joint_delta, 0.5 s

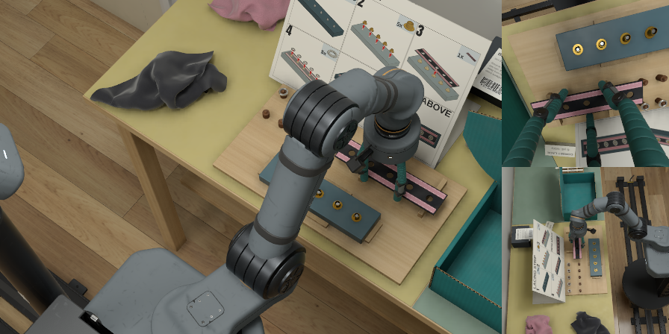R joints 16 -10 23 113 -13 50 -48, 545 -75 911, 2 0 -100, -50 87 -1, 73. Torso joints 722. Camera -178 -441 2362, 35 36 -86, 60 -79 -8

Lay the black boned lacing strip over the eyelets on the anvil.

R426465369709522413635490
